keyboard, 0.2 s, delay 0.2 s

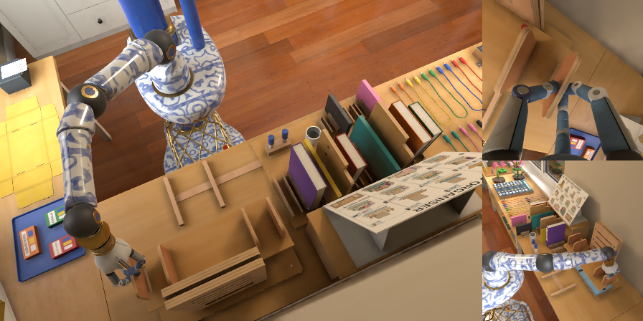R -381 909 90, 12 92 -36, -91 -4 -40, 4, tips 0 -15 145, 6 4 143, -6 4 143. Base. Camera 1129, -8 90 42, 100 9 0

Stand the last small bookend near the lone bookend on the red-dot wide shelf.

> f5 w1 z3
